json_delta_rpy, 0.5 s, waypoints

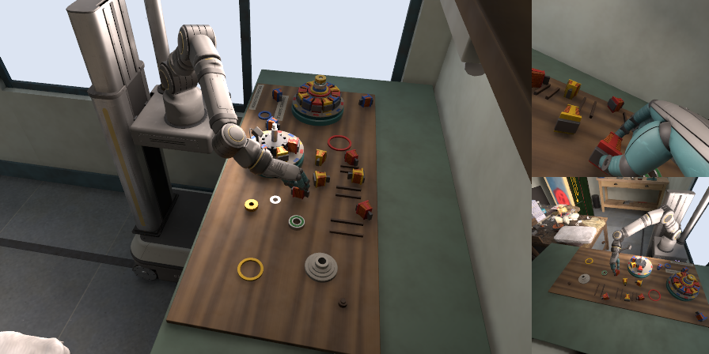R 496 -372 60, 35 24 -91, 91 -33 26, 16, tips 13 19 104, 12 58 105, 6 37 56. Base. Camera 543 -1071 765, -13 71 -69, 98 18 0

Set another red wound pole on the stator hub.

{"arm": {"position": {"x": -75.4, "y": 77.6, "z": 70.0}, "rotation": {"roll": 0.0, "pitch": 0.3, "yaw": 10.5}, "grip": 0.03, "thumb": {"thumb_x": 0.9, "thumb_y": 15.1, "thumb_z": -3.9}, "index": {"index_x": 3.3, "index_y": -17.4, "index_z": -5.7}, "middle": {"middle_x": 0.0, "middle_y": 0.5, "middle_z": -2.6}}}
